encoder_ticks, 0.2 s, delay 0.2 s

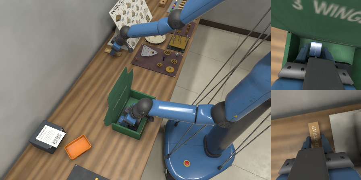R joints 16 32 35 -6 -39 5, 658 -393 838, 43 -19 -88, -31 -95 5, 37. L joints -11 1 81 4 -54 -9, 529 117 843, 45 -15 -88, -31 -95 0, 52. Torso joints 817. Base. Camera 445 617 1806, 3 -59 -81, -100 -7 1
2228,2411,2449,1985,1601,2108,37,1924,2064,2969,2095,1428,1945,52,817,0,0,2048

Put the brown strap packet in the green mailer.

2227,2416,2437,1977,1606,2112,34,1924,2065,2967,2094,1428,1945,52,816,0,0,2048
